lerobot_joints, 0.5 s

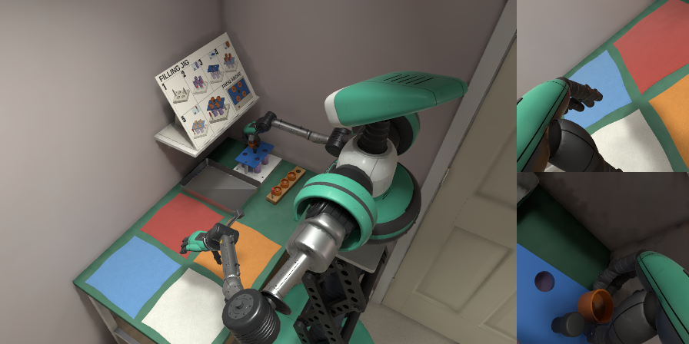R joints 29 22 -11 62 8 -53 7, 594 -381 112, -3 -21 -98, 99 -11 0, 36, tips 15 19 124, 25 71 126, 6 71 125, -10 43 56, -22 42 51. L joints 29 82 -61 129 29 -51 67, 378 277 204, 0 -1 -100, -100 0 0, 96, tips 15 12 123, 21 -106 124, 4 -106 125, -13 -107 122, -28 -104 102. Torso joints 441. Base. Camera -124 797 1273, 36 -62 -70, -86 -51 1
{"right_j1.pos": 28.9, "right_j2.pos": 22.0, "right_j3.pos": -11.4, "right_j4.pos": 61.8, "right_j5.pos": 8.1, "right_j6.pos": -53.2, "right_j7.pos": 7.3, "right_grip.pos": 38, "right_thumb_x.pos": 14.7, "right_thumb_y.pos": 19.4, "right_thumb_z.pos": 124.1, "right_index_x.pos": 24.6, "right_index_y.pos": 70.8, "right_index_z.pos": 125.6, "right_middle_x.pos": 6.3, "right_middle_y.pos": 70.5, "right_middle_z.pos": 125.2, "right_ring_x.pos": -10.1, "right_ring_y.pos": 43.2, "right_ring_z.pos": 55.7, "right_little_x.pos": -21.8, "right_little_y.pos": 41.5, "right_little_z.pos": 51.2, "left_j1.pos": 29.3, "left_j2.pos": 82.5, "left_j3.pos": -60.5, "left_j4.pos": 129.3, "left_j5.pos": 28.5, "left_j6.pos": -50.7, "left_j7.pos": 67.3, "left_grip.pos": 100, "left_thumb_x.pos": 15.0, "left_thumb_y.pos": 12.0, "left_thumb_z.pos": 123.1, "left_index_x.pos": 21.1, "left_index_y.pos": -105.6, "left_index_z.pos": 124.2, "left_middle_x.pos": 4.0, "left_middle_y.pos": -106.2, "left_middle_z.pos": 125.3, "left_ring_x.pos": -12.6, "left_ring_y.pos": -106.9, "left_ring_z.pos": 121.5, "left_little_x.pos": -28.1, "left_little_y.pos": -104.4, "left_little_z.pos": 102.2, "t1.pos": 440.8, "forward.pos": 0.0, "left.pos": 0.0, "turn_left.pos": 0.0}

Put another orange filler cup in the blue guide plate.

{"right_j1.pos": 28.9, "right_j2.pos": 22.0, "right_j3.pos": -11.4, "right_j4.pos": 61.9, "right_j5.pos": 8.0, "right_j6.pos": -53.2, "right_j7.pos": 7.4, "right_grip.pos": 51, "right_thumb_x.pos": 14.7, "right_thumb_y.pos": 14.9, "right_thumb_z.pos": 124.1, "right_index_x.pos": 24.1, "right_index_y.pos": 79.3, "right_index_z.pos": 125.6, "right_middle_x.pos": 6.3, "right_middle_y.pos": 78.4, "right_middle_z.pos": 125.2, "right_ring_x.pos": -10.1, "right_ring_y.pos": 41.1, "right_ring_z.pos": 60.9, "right_little_x.pos": -21.4, "right_little_y.pos": 39.9, "right_little_z.pos": 56.0, "left_j1.pos": 29.3, "left_j2.pos": 82.4, "left_j3.pos": -60.5, "left_j4.pos": 129.3, "left_j5.pos": 28.5, "left_j6.pos": -50.7, "left_j7.pos": 67.3, "left_grip.pos": 100, "left_thumb_x.pos": 15.0, "left_thumb_y.pos": 12.0, "left_thumb_z.pos": 123.1, "left_index_x.pos": 21.1, "left_index_y.pos": -105.6, "left_index_z.pos": 124.2, "left_middle_x.pos": 4.0, "left_middle_y.pos": -106.2, "left_middle_z.pos": 125.3, "left_ring_x.pos": -12.6, "left_ring_y.pos": -106.9, "left_ring_z.pos": 121.5, "left_little_x.pos": -28.1, "left_little_y.pos": -104.4, "left_little_z.pos": 102.2, "t1.pos": 440.8, "forward.pos": 0.1, "left.pos": -0.2, "turn_left.pos": 0.0}
